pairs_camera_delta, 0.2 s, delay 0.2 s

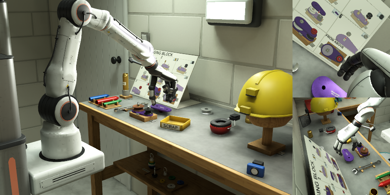R 77 12 1736, 1 97 25, 79 -16 59, 77, tips 21 17 177, 33 115 178, 9 115 178, -14 57 94, -31 56 84. Base. Camera 533, -1 -96 -26

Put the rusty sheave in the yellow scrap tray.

position x=-76 y=-19 z=-43 rotation rx=+0.0 ry=+0.0 rz=+0.0 grip=-1 thumb thumb_x=+0 thumb_y=+0 thumb_z=+0 index index_x=+0 index_y=+0 index_z=+0 middle middle_x=+0 middle_y=+0 middle_z=+0 ring ring_x=+0 ring_y=+0 ring_z=+0 little little_x=+0 little_y=+0 little_z=+0 | base forward=+0 left=+0 turn_left=+0.0
